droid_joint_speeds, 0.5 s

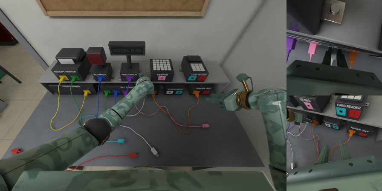R joints -1 32 17 123 85 -98 7, 429 -330 195, 58 36 -73, 53 -85 1, 34. L joints 41 -12 -37 54 18 -80 63, 580 -6 43, 48 1 -87, 0 -100 0, 18. Torso joints 400. Base. Head 0 53. Camera 117 0 629, 60 0 -80, 0 -100 0

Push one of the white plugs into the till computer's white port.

[-0.01, 0.00, 0.01, 0.01, 0.00, 0.00, 0.00, 0.69, -0.07, 0.05, -0.05, 0.16, 0.06, -0.11, 0.05, 0.69, 0.000, 0.002, 0.000, -0.001, 0.00, 0.00]
